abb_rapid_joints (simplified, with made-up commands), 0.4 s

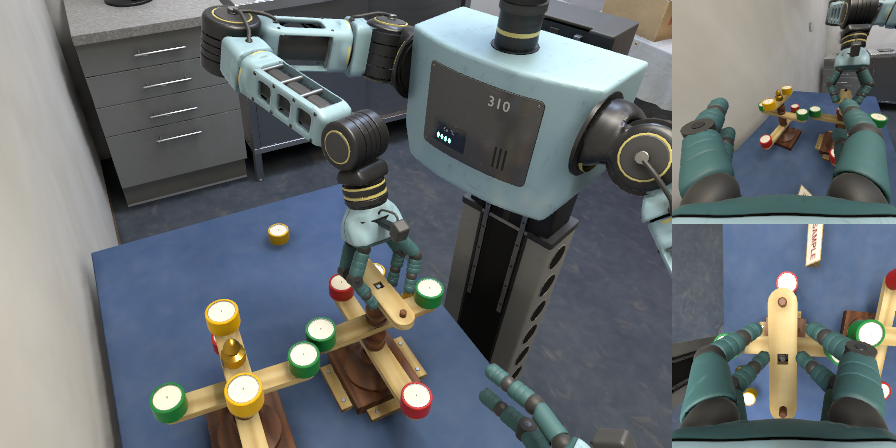R joints 103 29 -99 122 -88 60 -71, 354 44 237, 8 37 -93, 97 -25 -2, 44, tips 18 -30 131, 19 30 131, -19 21 131, -19 -24 132. L joints 24 52 -4 82 136 -87 8, 498 278 331, 16 -99 -7, -98 -15 -13, 112, tips 19 66 131, 19 -66 131, -19 -66 131, -19 66 131. Torso joints 739. Base. Camera 760 390 808, -51 -57 -65, -74 68 -1
T_ROB_R: MoveAbsJ [102.9,28.6,-98.6,122.3,-87.8,60.3,-70.9], v10, fine, tool0;
T_ROB_R: g_MoveTo 44.2;
T_ROB_R: Set_thumb [18.4,-30.1,131.3];
T_ROB_R: Set_index [18.6,30.3,131.3];
T_ROB_R: Set_middle [-18.6,20.9,130.6];
T_ROB_R: Set_ring [-18.6,-23.9,131.6];
T_ROB_L: MoveAbsJ [24.0,51.8,-4.0,81.7,135.5,-86.5,8.3], v10, fine, tool0;
T_ROB_L: g_MoveTo 111.7;
T_ROB_L: Set_thumb [18.6,66.1,131.0];
T_ROB_L: Set_index [18.6,-66.2,131.0];
T_ROB_L: Set_middle [-18.6,-66.2,131.0];
T_ROB_L: Set_ring [-18.6,66.2,131.0];
Set_torso [739.2];
Set_base [0.0,0.0,0.0];

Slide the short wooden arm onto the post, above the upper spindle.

T_ROB_R: MoveAbsJ [101.5,28.4,-100.2,122.5,-90.4,59.1,-70.2], v40, fine, tool0;
T_ROB_R: g_MoveTo 44.6;
T_ROB_R: Set_thumb [18.4,-30.4,131.4];
T_ROB_R: Set_index [18.6,30.6,131.5];
T_ROB_R: Set_middle [-18.6,3.5,124.7];
T_ROB_R: Set_ring [-18.6,-5.9,126.4];
Set_base [-0.1,0.1,0.0];
